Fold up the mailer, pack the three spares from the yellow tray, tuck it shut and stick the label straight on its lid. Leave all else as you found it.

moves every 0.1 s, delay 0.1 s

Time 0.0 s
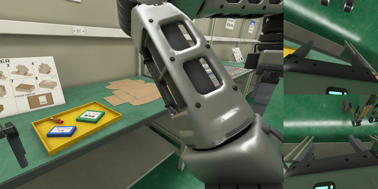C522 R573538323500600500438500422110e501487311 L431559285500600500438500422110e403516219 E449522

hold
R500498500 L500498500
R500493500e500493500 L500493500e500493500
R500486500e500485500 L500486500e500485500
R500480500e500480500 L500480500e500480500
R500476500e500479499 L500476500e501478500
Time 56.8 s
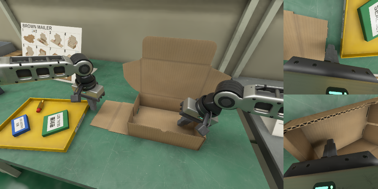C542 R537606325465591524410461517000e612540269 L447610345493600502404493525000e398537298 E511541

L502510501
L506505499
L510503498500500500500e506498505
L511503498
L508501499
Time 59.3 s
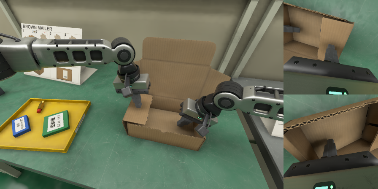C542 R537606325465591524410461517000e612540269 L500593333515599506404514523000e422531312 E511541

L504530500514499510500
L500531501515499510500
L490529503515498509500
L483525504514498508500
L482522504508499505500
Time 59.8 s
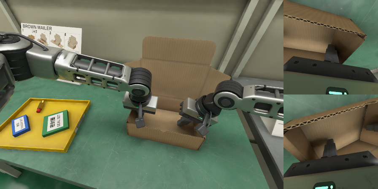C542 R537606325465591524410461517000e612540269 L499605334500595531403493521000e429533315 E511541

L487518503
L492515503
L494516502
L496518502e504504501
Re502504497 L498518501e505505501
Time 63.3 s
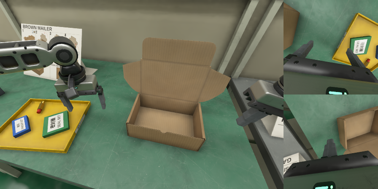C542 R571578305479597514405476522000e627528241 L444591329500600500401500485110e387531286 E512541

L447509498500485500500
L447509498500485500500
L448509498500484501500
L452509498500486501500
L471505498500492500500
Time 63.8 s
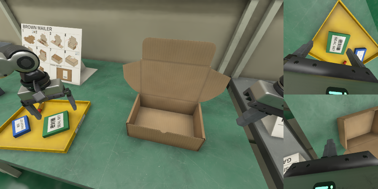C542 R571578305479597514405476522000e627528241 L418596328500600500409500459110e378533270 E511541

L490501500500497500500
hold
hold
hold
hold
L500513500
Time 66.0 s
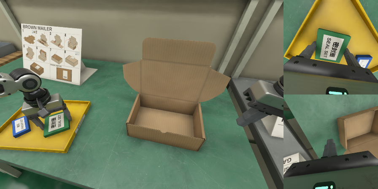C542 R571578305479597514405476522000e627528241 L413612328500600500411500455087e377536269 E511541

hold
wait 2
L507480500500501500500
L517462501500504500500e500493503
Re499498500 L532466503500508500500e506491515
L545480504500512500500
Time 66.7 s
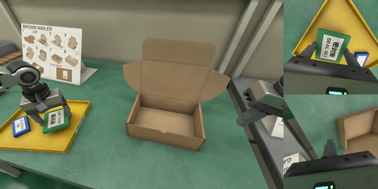C542 R571578305479597514405476522000e627528241 L417604328500600500410500457087e378535269 E512541

L551486504500513500500
L553486504500513500500
L553486504500513500500
L552487504500514500500
L551487504500514500500e531491534
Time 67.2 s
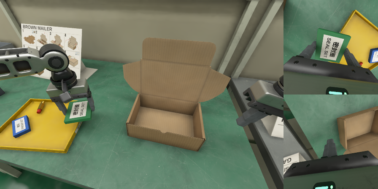C542 R571578305479597514405476522000e627527241 L447593331499600500401499483087e390531290 E511541

L552487504500513499500e535490533
L552486504500513499500e537490530
L552487504500513500500
L552489505500513500500
L553492505500513499500
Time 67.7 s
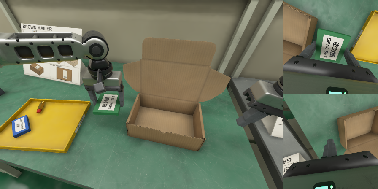C542 R571578305479597514405476522000e627527241 L476586333499600500400499508087e412526307 E512541

L553496503500511499500
L554498500500507500500
L554499498501504500500e548497512
L553499496e548497508
L553499495e550500505
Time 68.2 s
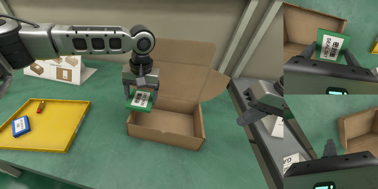C542 R571578305479597514405476522000e627527241 L502585334499600500403499523087e433525314 E511541

L553501494e550501501
L553503495e551502497
L549508495e548506494
L536524496e535514494
L520542499e522523496
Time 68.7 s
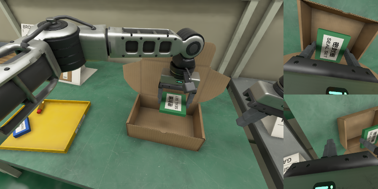C542 R571579305479597514405476522000e627527241 L531586331499600500403499523087e462527314 E511541

Re500500500 L507551501e510528498
L501551500e504527498
L499538500
L500522500
L500509501
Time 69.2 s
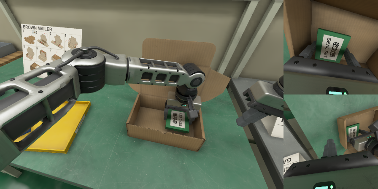C542 R571579305479597514405476522000e627527241 L537611330499600501403499523087e469541312 E511541

L499502500
L499501500
hold
L499501500500500500510
L499501500500500500508
hold
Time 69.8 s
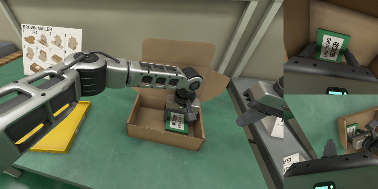C542 R571579305479597514405476522000e627527241 L537613330500600500403500523097e469541312 E511541

hold
L500499500
L500494500
L500486500
L501469500
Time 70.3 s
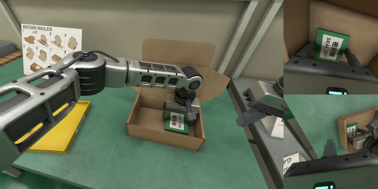C542 R571579305479597514405476522000e627527241 L537610330500600500403500523095e468540313 E511541

L500454500
L495448500e491469502
Re500500500 L487452501
L471468501
L455484501
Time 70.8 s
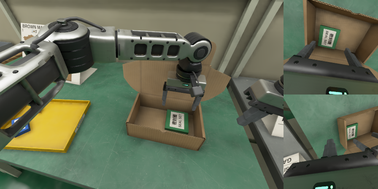C542 R571578305479597514405476522000e627528241 L533586331500600501403500523095e464527314 E511541

L447497502
L446499502
L446501501
L446501502
L446502502
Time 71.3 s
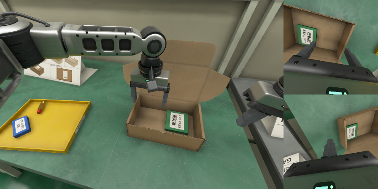C542 R571579305479597514405476522000e627527241 L504585331500600501403500523095e436525315 E511541

L446502501499499501500
L446502499500495501500
L446504498500491500500e453502477
L447505497500488500500e456501474
L447506496499486500500e460504472
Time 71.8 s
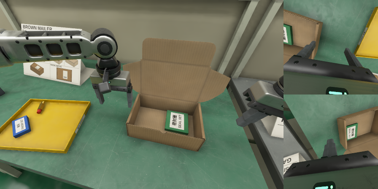C542 R571578305479597514405476522000e627527241 L474586331500600501401500514095e409526305 E511541

L447506496499486501500e461506469
L447506496500486501500e465505467
L447506496500486501500
L447506496500486500500
L447506496500486500500
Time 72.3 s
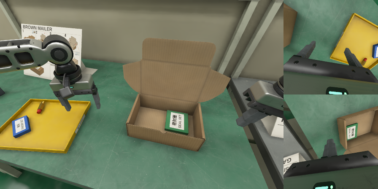C542 R571579305479597514405476522000e627527241 L441590328500600501401500484095e385530283 E511541

L447506497500486500500
L447506496499486501500
L447506496500485501500
L448506496500485500500
L447507496500486500500
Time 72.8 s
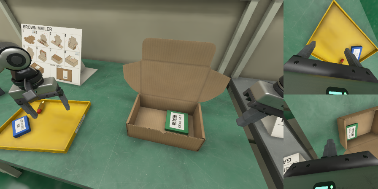C542 R571578305479597514405476522000e627527241 L412593326500600500410500457095e376534263 E511541

L447507496500486501500
L447506496500486501500
L447506496500486500500
L451505497500487500500
L470503498500492501500e500503493
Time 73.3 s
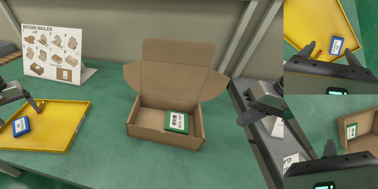C542 R571578305479597514405476522000e627527241 L386596324500600500423500437095e373534253 E511541

Le501503498
L500500500
L501500500500500500500
L500503500500500500480
L496513502500501500500
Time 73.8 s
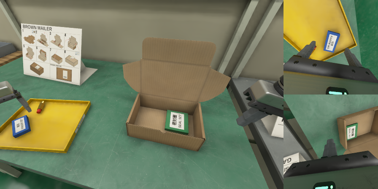C542 R571578305479597514405476522000e627527241 L380597323500600500426500433078e373535252 E511541

L493524504500502499500
L495528503
L498526501
L500520500
L500514500
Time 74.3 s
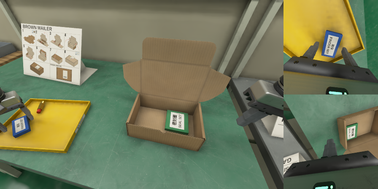C542 R571578305479597514405476522000e627527241 L378609324500600500424500435075e373535255 E511541

L500508499
hold
hold
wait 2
L500500501500500500460
L500500501500500500460
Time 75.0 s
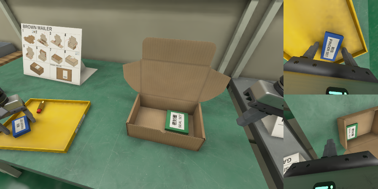C542 R571578305479597514405476522000e627527241 L379612324500600500424500435075e374535255 E511541

L500500500500500500460
L500500500500500500460
L500500500500500500490
L500500500500500500490
L500500500500500500490
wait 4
L507481500500501500500
L516464501500504500500
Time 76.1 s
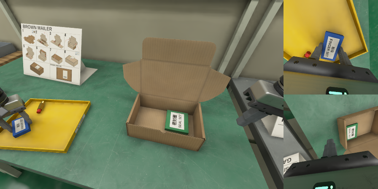C542 R571578305479597514405476522000e627527241 L379611324500600500424500435050e374535255 E511541

L530468503500508501500
L544483504500510500500
L551490505500512500500
L551491505500512500500
L551491505500512500500
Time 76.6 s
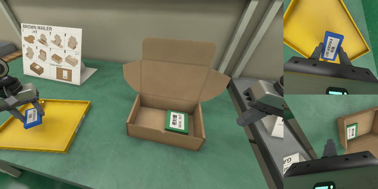C542 R571578305479597514405476522000e627527241 L403598326500600500413500451050e375534260 E511541

L551492505500512499500e508496527
Re499497500 L551491504500512499500e511493529
L551491504500512500500e514494532
L550491505500513500500e517494533
L551492504500513500500
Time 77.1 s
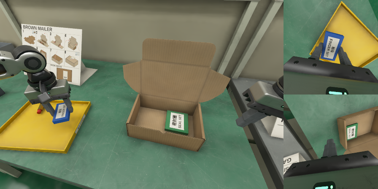C542 R571579305479597514405476522000e627527241 L428595329500600500405500470050e379533273 E511541

L551491504500512500500
L551491504500512499500
L551491505500512499500
L551492505500512500500e534492534
L551492505500512500500e536490531
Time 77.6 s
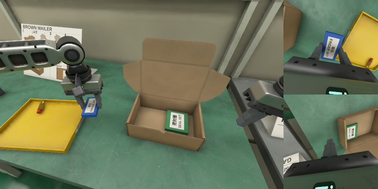C542 R571579305479597514405476522000e627527241 L459590332500600500400500496050e397529297 E512541

L550491505500512499500
L550491504500512499500
L551491504500512500500
L551492505500511500500
L551494506500509500500
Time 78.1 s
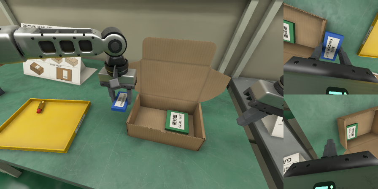C542 R571578305479597514405476522000e627527241 L487585335500600499402500518050e420525311 E511541

L550500507501505499500e547499514
L546508508e543502510
L531525506e530510506
L515542503
L504550502
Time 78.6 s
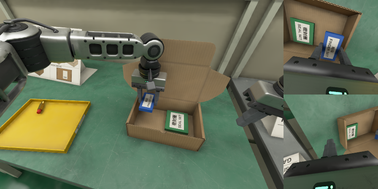C542 R571579305479597514405476522000e627527241 L507593338500600500403500523050e438528315 E511541

L500549501500500500500
L499536500
L499521500
L499509500
hold
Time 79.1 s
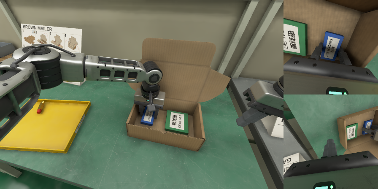C542 R571578305479597514405476522000e627527241 L508612338500600500403500523050e441540316 E511541

hold
L499501500500500500510
L499501500500500500508
hold
hold
L500496500
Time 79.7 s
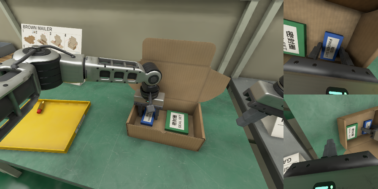C542 R571578305479597514405476522000e627527241 L508613338500600500403500523058e441540316 E511541

L500491500
L500478500e499485501
L500460500
L497448499
L491447498
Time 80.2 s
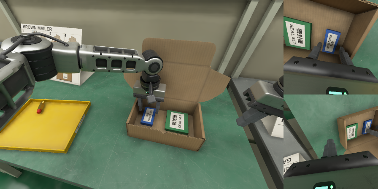C542 R571578305479597514405476522000e627527241 L507599338500600500403500523058e440534316 E511541

L478460495
L462479490e461486491
L450493489
L446499491500499501500
L446503496500496501500
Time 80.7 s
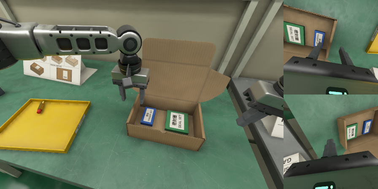C542 R571578305479597514405476522000e627527241 L489585334501600500403501523058e423525312 E511541

L446506503499493500500
L446507507499492500500
L446507509500492501500e466503476
L446507509500492501500e468502474
L446506510500491500500e472503474
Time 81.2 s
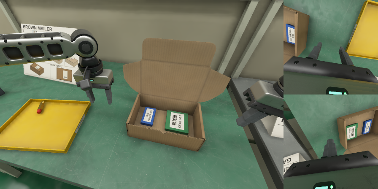C542 R571578305479597514405476522000e627527241 L456588336500600500400500508058e396528296 E511541

L446506510500491500500
L447506510500491500500
L446507510500491501500
L446507510500492501500
L447507509500492500500
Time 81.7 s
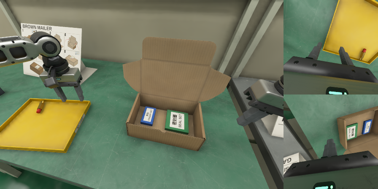C542 R571578305479597514405476522000e627527241 L426591342500600500400500491058e385530283 E511541

L447506509500491500500
L446506510500491501500e493500488
L446507510500492501500e496499493
L447507510500492500500
L447507509500491500500
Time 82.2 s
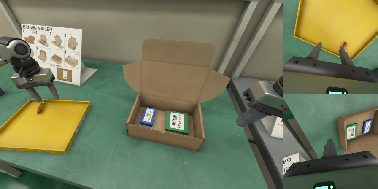C542 R571579305479597514405476522000e627527241 L396595347501600499403501475058e381532277 E511541

L459505507501493501500
L481502504
hold
hold
hold
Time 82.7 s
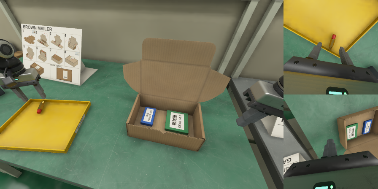C542 R571578305479597514405476522000e627527241 L385597349500600500405500469058e381533277 E511541

L500500500
L500501500500500500487
L500506501500504500500
L499512502499509500500
L499515503499512500500
L499515503500511500500
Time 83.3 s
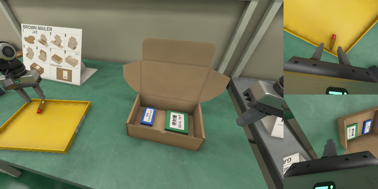C542 R571578305479597514405476522000e627527241 L385599349500600500403500476045e382533278 E511541

L499519502500506500500
L499523501
L500521500
L500515499
L500508499
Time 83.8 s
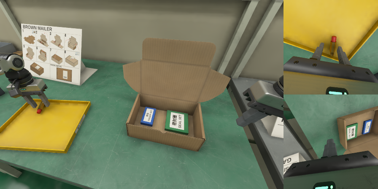C542 R571578305479597514405476522000e627527241 L385611350500600499401500486045e384537281 E512541

hold
hold
hold
L500500500500500500460
L500500500500500500460
L500500500500500500460
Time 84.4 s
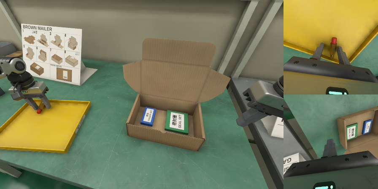C542 R571578305479597514405476522000e627527241 L385612350500600499401500486045e384537281 E511541

L500500500500500500481
hold
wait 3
L505481499500502500500
L511465498500506500500
L520470495500511500500e495490493
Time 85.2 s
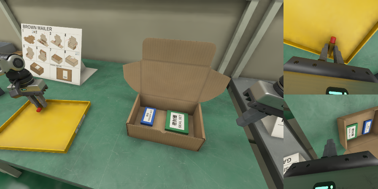C542 R572578305479597514405476522000e627527241 L387607350500600500401500488019e383536280 E512541

L529486492500516500500e496494495
L533493491500518500500e497497497
L535494491500519500500e500499499
L535494491500519500500e502499502
L535494492500519500500e502499502
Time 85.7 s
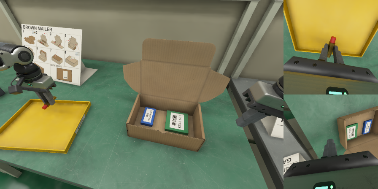C542 R571579305479597514405476522000e627527241 L403600345499600500402499520019e381533277 E511541

L535493492500518499500e504497505
L535494491499518500500
L535494490499519500500
L535494491500519500500
L535494491500518499500
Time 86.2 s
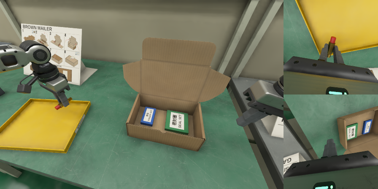C542 R571578305479597514405476522000e627527241 L425595340499600500417499556019e384532281 E511541

L535494491500518499500
L535494491500519500500
L534494491500519500500
L534494491500518500500e511494514
L535494491500518500500
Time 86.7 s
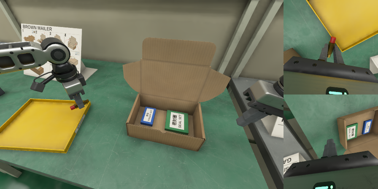C542 R571578305479597514405476522000e627527241 L444592335500600500442499582019e389530288 E511541

L535493491500519500500
L535494491499519500500
L535494491499518500500
L535494491500518499500
L534494491500518499500e521492516
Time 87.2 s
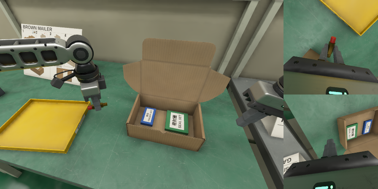C542 R571579305479597514405476522000e627527241 L463589330500600500475500597019e399529298 E511541

L534494491500519500500e524491517
L535493491500519500500e525497517
R499497502501499499500 L535494491500518500500e526497516
R496484511502493496500 L534495491500518500500
R493468522503487493500 L536494491500518500500
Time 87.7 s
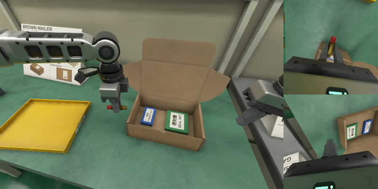C542 R571575307481597514404479517000e626526243 L482586325499600500511500599019e413525308 E511541

R491462527503484491500 L541496490500512499500
R491462527503484491500 L546498489500506499500
R492462526504484491500 L550501488e547498513
R492461526504484491500 L549507488e547500510
R491461527504484491500 L535525491e534509506
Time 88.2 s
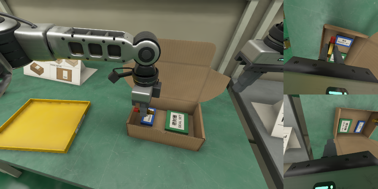C542 R566554322493598517401495486000e616515260 L508586319500600500523500597019e436525315 E511541

R490462527504484491500e475478522 L519542496
R490462527504484491500e474477520 L507551499
R491461527504484491500e473478518 L502551499
R492462526504484491500 L499538500
R492465524504485491500 L499521500
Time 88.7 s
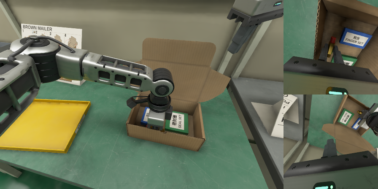C542 R561532337503597523411513456000e601503271 L513610318500600500523500597019e443537316 E511541

R495478515503491495500 L499509500
R499493505501497498500
hold
hold
R499500500500500500516 L500501501500500500510
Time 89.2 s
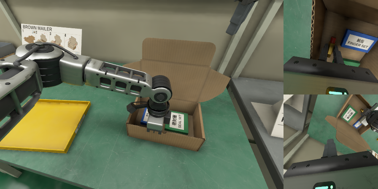C542 R560527341506597525416519449000e596500273 L513612318500600500523500597019e443538316 E511541

L500501501500500500508
hold
hold
L500499500
L500494500
L500485500
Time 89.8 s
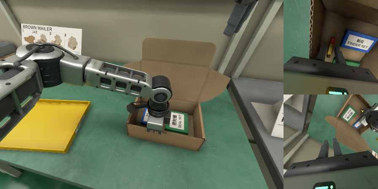C542 R560527341506597525416519449016e596500273 L513612318500600500523500597027e443537316 E511541

L500469500
R498501501 L499454500
R486502504 L494448501
R473504508 L485452503
R467505509 L469469507
